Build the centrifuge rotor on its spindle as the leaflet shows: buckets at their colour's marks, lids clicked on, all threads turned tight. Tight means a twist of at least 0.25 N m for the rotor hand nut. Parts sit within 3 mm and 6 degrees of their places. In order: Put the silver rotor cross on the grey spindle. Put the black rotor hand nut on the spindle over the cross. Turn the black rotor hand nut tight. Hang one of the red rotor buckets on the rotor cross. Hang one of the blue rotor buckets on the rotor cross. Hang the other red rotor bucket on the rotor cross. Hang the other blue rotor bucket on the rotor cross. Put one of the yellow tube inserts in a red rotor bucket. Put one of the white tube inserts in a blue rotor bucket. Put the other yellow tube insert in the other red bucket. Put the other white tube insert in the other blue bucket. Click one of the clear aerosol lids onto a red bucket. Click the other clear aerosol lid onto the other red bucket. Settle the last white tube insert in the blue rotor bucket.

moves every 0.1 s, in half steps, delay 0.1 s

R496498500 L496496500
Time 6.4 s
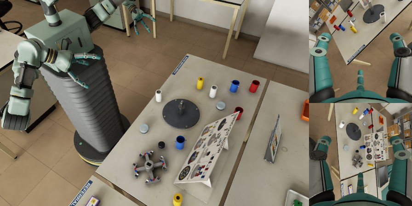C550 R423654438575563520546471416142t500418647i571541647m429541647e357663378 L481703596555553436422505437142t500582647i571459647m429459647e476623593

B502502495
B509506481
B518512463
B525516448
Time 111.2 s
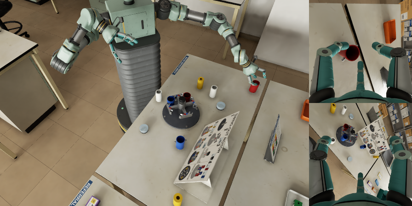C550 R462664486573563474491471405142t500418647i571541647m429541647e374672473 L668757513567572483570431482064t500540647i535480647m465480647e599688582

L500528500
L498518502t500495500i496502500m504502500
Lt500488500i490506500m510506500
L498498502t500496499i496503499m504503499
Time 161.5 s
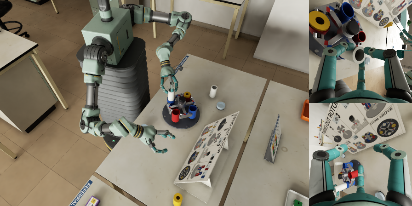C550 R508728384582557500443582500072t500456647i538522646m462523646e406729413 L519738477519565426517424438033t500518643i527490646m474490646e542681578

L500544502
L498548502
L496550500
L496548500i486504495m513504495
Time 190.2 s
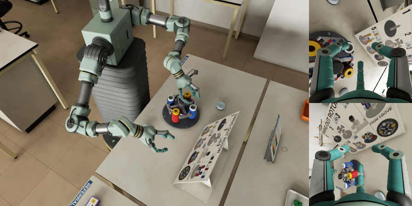C550 R508728384582558500442582500063t500461647i535520647m465520647e396715405 L549731458551575459561434455063t500539647i534480647m465480647e537671549

L498486504
hold
hold
hold
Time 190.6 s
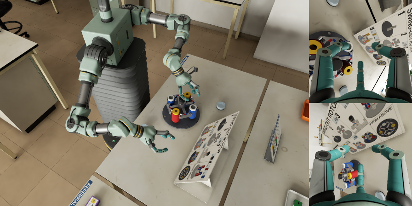C550 R508728384582558500442582500063t500461647i535520647m465520647e396715405 L549729459551576459561435455063t500539647i534480647m465480647e537670549

hold
B500500495
B500500486
B500500474
B500500464
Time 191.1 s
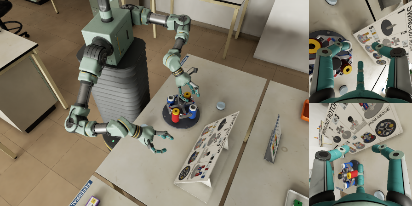C550 R506728382582558498442582501063t500461647i535520647m465520647e393715405 L548729457550576458560435454063t500539647i534480647m465480647e537670547

B500500455
B500499447
B500499439
B500500433
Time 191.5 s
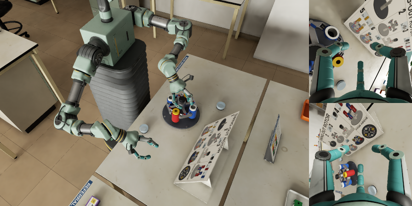C550 R485728373581558488443582509063t500461647i535520647m465520647e377715410 L536729441545576452553435446063t500539647i534480647m465480647e538670533

B500500427
B500499423
B500499421
B500499420
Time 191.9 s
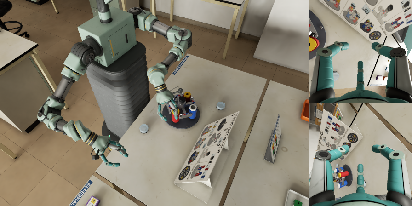C550 R449728364576558471446582521063t500461647i535520647m465520647e351715423 L514729420533576444541435436063t500539647i534480647m465480647e535670509

B500500419
B500500421
B500499424
B500499429
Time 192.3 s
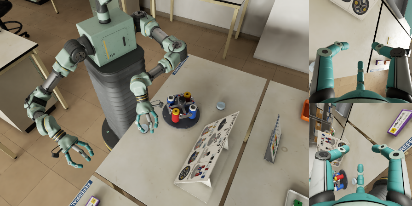C550 R402728363566557451454582534063t500461647i535520647m465520647e322715450 L479729400517576437522435428063t500539647i534480647m465480647e522670477

B499500434
B499500441
B500499449
B501499458
